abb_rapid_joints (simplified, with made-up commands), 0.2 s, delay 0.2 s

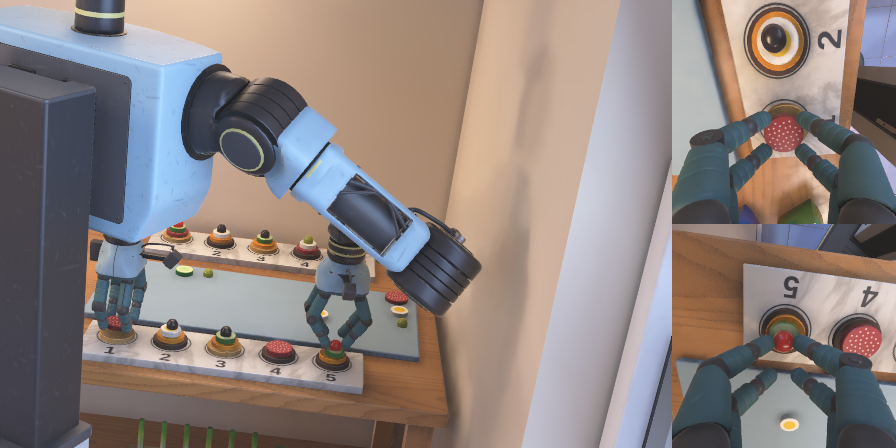R joints 24 56 -49 117 53 -87 -74, 373 -238 54, 0 0 -100, -55 84 0, 16, tips 19 -16 130, 19 16 131, -19 14 130, -19 -15 130. L joints 74 24 -121 132 -128 73 -43, 210 59 46, 0 -1 -100, -94 -35 0, 23, tips 19 19 131, 19 -20 130, -19 -20 131, -19 19 131. Torso joints 826. Base. Camera -997 -836 804, 85 39 -35, 45 -88 13
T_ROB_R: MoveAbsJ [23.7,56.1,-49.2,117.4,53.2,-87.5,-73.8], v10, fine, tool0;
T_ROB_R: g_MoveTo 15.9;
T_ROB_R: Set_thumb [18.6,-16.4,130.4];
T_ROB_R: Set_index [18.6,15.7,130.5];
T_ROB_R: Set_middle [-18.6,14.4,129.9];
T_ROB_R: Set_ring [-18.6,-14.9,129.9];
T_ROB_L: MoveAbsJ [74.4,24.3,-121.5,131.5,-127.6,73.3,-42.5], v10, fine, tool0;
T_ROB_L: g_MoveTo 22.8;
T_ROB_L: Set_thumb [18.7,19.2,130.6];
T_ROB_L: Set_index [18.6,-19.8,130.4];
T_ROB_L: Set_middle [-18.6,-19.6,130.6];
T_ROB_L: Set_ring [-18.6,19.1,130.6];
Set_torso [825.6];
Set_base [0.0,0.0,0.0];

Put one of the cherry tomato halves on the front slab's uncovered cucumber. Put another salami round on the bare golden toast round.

T_ROB_R: MoveAbsJ [23.6,56.1,-49.2,117.4,53.1,-87.4,-73.8], v10, fine, tool0;
T_ROB_R: g_MoveTo 1.3;
T_ROB_R: Set_thumb [18.6,-14.9,130.0];
T_ROB_R: Set_index [18.6,13.3,130.1];
T_ROB_R: Set_middle [-18.6,14.1,129.8];
T_ROB_R: Set_ring [-18.6,-14.5,129.7];
T_ROB_L: MoveAbsJ [73.9,23.9,-122.8,130.5,-128.8,72.1,-44.6], v30, fine, tool0;
T_ROB_L: g_MoveTo 19.7;
T_ROB_L: Set_thumb [18.7,18.4,131.0];
T_ROB_L: Set_index [18.6,-17.8,129.9];
T_ROB_L: Set_middle [-18.6,-17.7,129.8];
T_ROB_L: Set_ring [-18.6,17.4,130.5];
Set_base [-0.2,0.0,0.0];
